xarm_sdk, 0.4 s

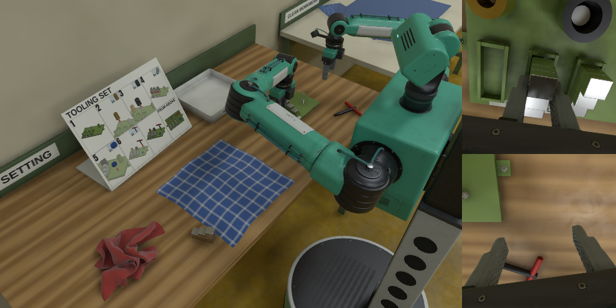R 473 -445 119, 0 0 -100, 11 -99 1, 77. L 539 -177 54, 0 0 -100, -7 -100 0, 25. Base. Camera -62 946 1023, 43 -58 -69, -80 -60 -1
right.set_servo_cartesian([473.2, -445.2, 118.8, 179.7, -0.1, 6.6])
right.set_gripper_position(592)
left.set_servo_cartesian([538.5, -176.9, 53.6, -180.0, 0.0, -3.9])
left.set_gripper_position(193)
base.move(0.0, 0.0, 0.0)

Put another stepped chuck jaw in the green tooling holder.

right.set_servo_cartesian([473.1, -445.3, 118.9, 179.7, -0.2, 6.6])
left.set_servo_cartesian([538.2, -176.2, 41.8, -180.0, 0.0, -3.9])
left.set_gripper_position(0)
